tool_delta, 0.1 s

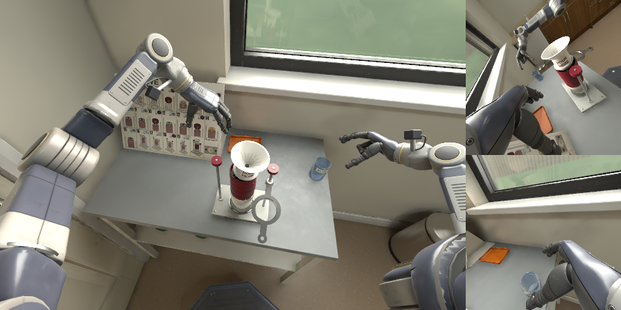R 374 527 429, -69 71 12, 17 -1 99, 96, tips 15 -9 124, 23 102 125, 6 102 125, -10 40 66, -22 39 59. L -77 440 456, 0 100 0, -99 0 17, 96, tips 15 12 123, 21 -104 125, 4 -106 125, -12 -107 122, -28 -102 103. Base. Head -5 52. Camera 683, 0 79 62, 100 0 0

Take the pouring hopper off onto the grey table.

R500500500500500500500t500499500i500500500m500500500r500500500l500500500 L505493495500499493500t500500500i500498500m500500500r500500500l500498499 B500500500
